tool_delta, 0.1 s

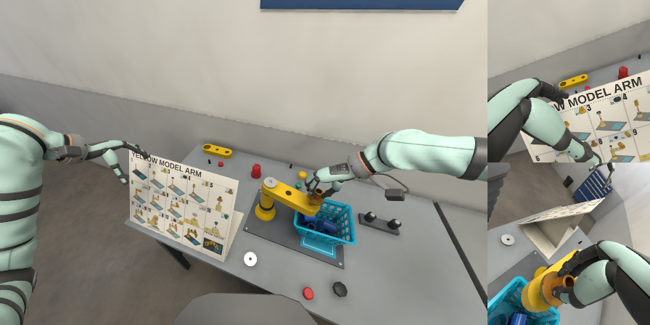R 210 382 266, -2 100 0, -96 -2 28, 14, tips 14 26 104, 20 51 105, 5 55 105. L -298 322 313, 42 91 -5, -11 0 -99, 81, tips 13 10 103, 18 -89 104, 3 -90 105. Base. Head 2 40. Camera 631, 0 70 72, 100 0 0

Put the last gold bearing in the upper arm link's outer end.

R500501519500500500486t501518494i499495498m500488495 L500500500500500500500i500500500 B500500500
